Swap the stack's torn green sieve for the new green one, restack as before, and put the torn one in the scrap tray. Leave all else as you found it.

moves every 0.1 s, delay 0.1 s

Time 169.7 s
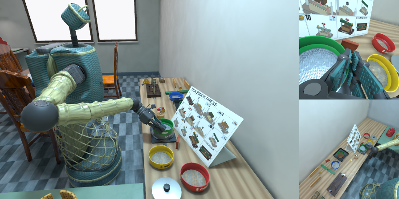C526 R516645442573557463461490408005e399577377

hold
R500500500500500500500
hold
hold
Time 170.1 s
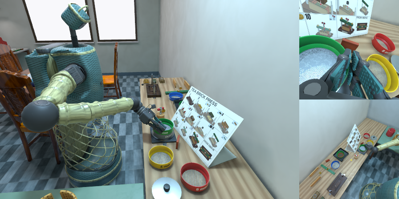C526 R516645442573557463461490408005e399577377

hold
R500499501500500500500
hold
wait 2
R500499501500500500516
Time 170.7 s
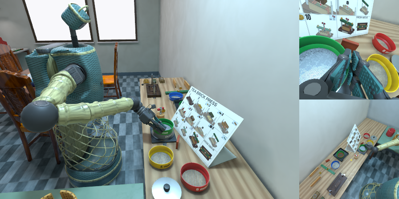C526 R516645442573557463462490408005e399577377

R500500500499500500500
hold
hold
hold
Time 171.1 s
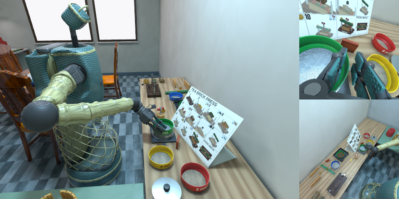C526 R516645442573557463462490408022e399577377

R499493501499500500500
R499482500498500500516
R496475491499502500500
R490474477502505500500
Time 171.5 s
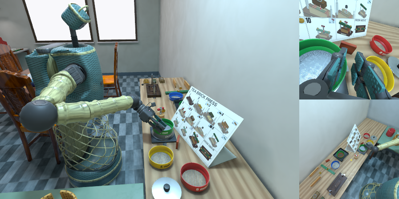C526 R516640441573556462461488409025e398576377

R485484464503506499500
R482499456503508498500
R481510454503509498500
R481514454503509499500
